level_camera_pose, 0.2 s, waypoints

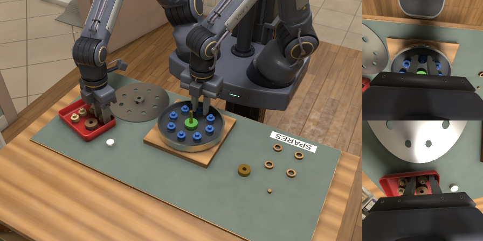R -238 788 854, 0 100 0, 69 0 -72, 35. L 51 763 856, 0 100 0, 87 0 -49, 22. Base. Camera 822, -1 69 73, 100 1 0
R441697463500600500569500428035 L513691464500600500587500451022 B500500500

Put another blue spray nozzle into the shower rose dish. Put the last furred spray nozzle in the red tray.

L513691464500600500587500451035
